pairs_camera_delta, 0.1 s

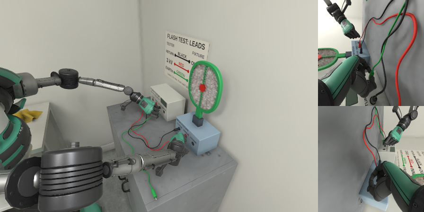R 123 200 737, 65 40 65, -46 -47 75, 0, tips 17 41 106, 19 50 108, 7 45 64, -10 42 57, -22 42 52. L -10 54 958, 64 40 65, -46 -48 75, 3, tips 18 -33 107, 18 -57 108, 7 -46 62, -10 -44 56, -22 -42 51. Base. Camera 1507, 0 -84 -54

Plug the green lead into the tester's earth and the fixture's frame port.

R: thumb thumb_x=+3 thumb_y=+20 thumb_z=-14 index index_x=+4 index_y=-17 index_z=-14 middle middle_x=+0 middle_y=+0 middle_z=+0 ring ring_x=+0 ring_y=+0 ring_z=+0 little little_x=+0 little_y=+0 little_z=+0 | L: position x=+0 y=+0 z=+0 grip=-3 thumb thumb_x=-1 thumb_y=-11 thumb_z=-7 index index_x=+2 index_y=+11 index_z=-7 middle middle_x=+0 middle_y=+0 middle_z=+0 ring ring_x=+0 ring_y=+0 ring_z=+0 little little_x=+1 little_y=+1 little_z=+0 | base forward=+0 left=+0 turn_left=+0.0
